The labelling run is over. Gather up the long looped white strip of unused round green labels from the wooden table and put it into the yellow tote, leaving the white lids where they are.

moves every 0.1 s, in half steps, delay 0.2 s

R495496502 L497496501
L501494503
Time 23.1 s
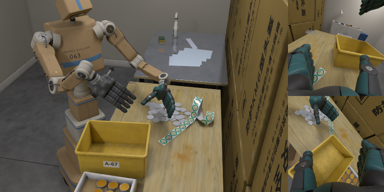C532 R464721594559580516559471425156t500404681i543593684m514593684r486593684l457593684e374715629 L522767646479522405405473515156t500597680i543407683m514407683r486407683l457407683e484749776

L506492507503498499500
R497498501 L517488516508494497500
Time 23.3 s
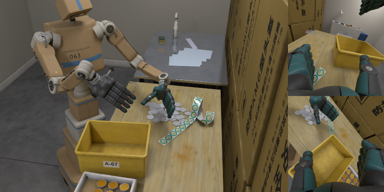C532 R464721594558580516559472425156t500404681i543593684m514593684r486593684l457593684e374715629 L522767646479522405405473515156t500597680i543407683m514407683r486407683l457407683e484749776

L528482525514492497500
L542482535519488497500
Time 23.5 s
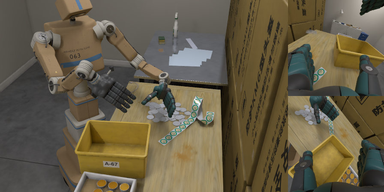C532 R464721594558580516559472425156t500404681i543593684m514593684r486593684l457593684e374715629 L523766647480524405404473513156t500597680i543407683m514407683r486407683l457407683e485749776

L550484541521484496500
L554488547523480497500
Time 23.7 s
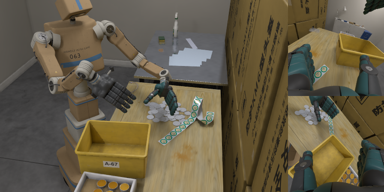C532 R464721594558580516559472425156t500404681i543593684m514593684r486593684l457593684e374715629 L527765650484530406404474508156t500597680i543407683m514407683r486407683l457407683e487747779

L556490548524478499500
L555496549524478499500
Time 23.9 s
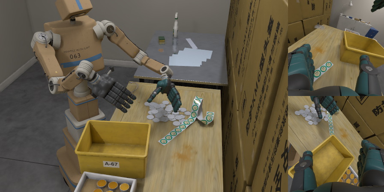C532 R464721594558580516559472425156t500404681i543593684m514593684r486593684l457593684e374715629 L534764655491538408403475499156t500597680i543407683m514407683r486407683l457407683e490743783

L553498549522478499500
L553498550520476500500
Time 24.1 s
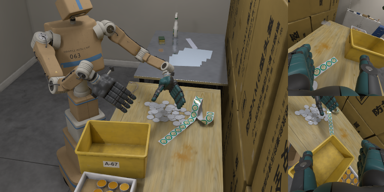C532 R464721594558580516559472425156t500404681i543593684m514593684r486593684l457593684e374715629 L540763660498546411404475489156t500597680i543407683m514407683r486407683l457407683e493739787

L553498550520474500500
L551500550520472500500
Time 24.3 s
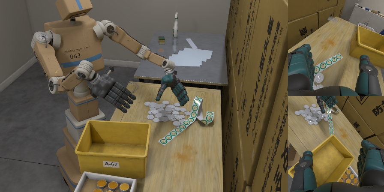C532 R464721594558580516559472425156t500404681i543593684m514593684r486593684l457593684e374715629 L546764665506553416405477479156t500597680i543407683m514407683r486407683l457407683e496735790

L550500551518472499500
L549502553518472499500
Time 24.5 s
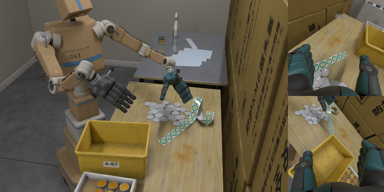C532 R464721594558580516559472425156t500404681i543593684m514593684r486593684l457593684e374715629 L553764671514559421408478468156t500597680i543407683m514407683r486407683l457407683e498732793

L549504553518470499500
L547504553516470498500
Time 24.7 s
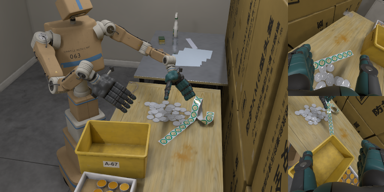C532 R464721594558580516559472425156t500404681i543593684m514593684r486593684l457593684e374715629 L559765677522565427412481457156t500597680i543407683m514407683r486407683l457407683e499729795

L546502554516470498500
L545504554516470498500
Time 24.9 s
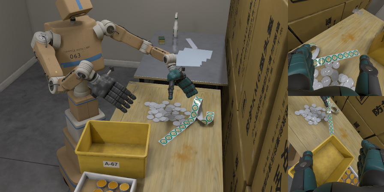C532 R464721594558580516559472425156t500404681i543593684m514593684r486593684l457593684e374715629 L564766682530569434417484446156t500597680i543407683m514407683r486407683l457407683e500727797

L542504550514470497500
L538504549512470497500
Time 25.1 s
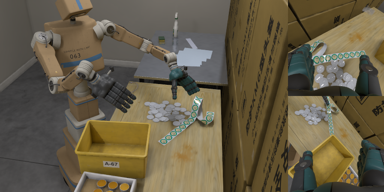C532 R464721594558580516559472425156t500404681i543593684m514593684r486593684l457593684e374715629 L570767688537572442424488436156t500597680i543407683m514407683r486407683l457407683e501725798

L536504548510470496500
L535508550510470496500
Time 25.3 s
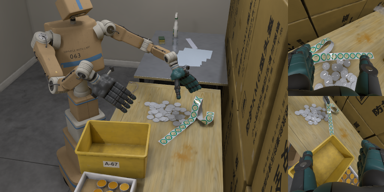C532 R464721594558580516559472425156t500404681i543593684m514593684r486593684l457593684e374715629 L575768694544575450431491428156t500597680i543407683m514407683r486407683l457407683e502724798

L534512549508470497500
L529514545505472498500
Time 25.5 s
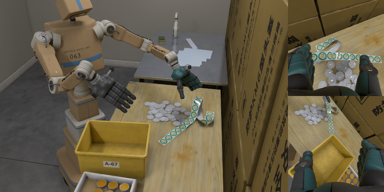C532 R464721594558580516559472425156t500404681i543593684m514593684r486593684l457593684e374715629 L580769699550576458440495420156t500597680i543407683m514407683r486407683l457407683e502724798

L523514538505476498500
L514510528505482498500
